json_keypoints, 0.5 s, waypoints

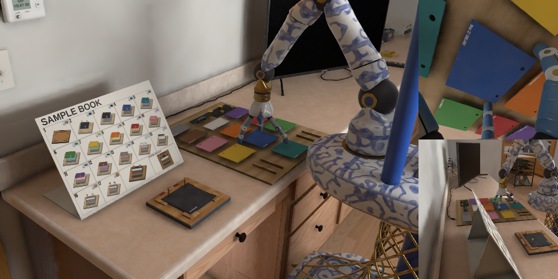R 454 15 786, 0 0 -100, 100 1 0, 142, tips 0 -112 126, 69 40 147, -69 40 147. Base. Camera -312 1235 1492, 57 -69 -45, -77 -64 1
{"arm": {"points": [453.8, 15.2, 906.2, 372.9, 13.9, 786.2, 535.0, 16.3, 786.3], "thumb": [0.0, -111.6, 126.3], "index": [68.8, 39.6, 146.8], "middle": [-69.4, 39.7, 146.9]}, "base": [0.0, 0.0, 0.000]}

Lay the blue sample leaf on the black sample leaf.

{"arm": {"points": [453.8, 15.3, 906.4, 375.7, 14.0, 786.3, 532.3, 16.3, 786.5], "thumb": [0.0, -111.6, 126.6], "index": [47.4, 28.0, 151.0], "middle": [-47.1, 28.4, 150.8]}}
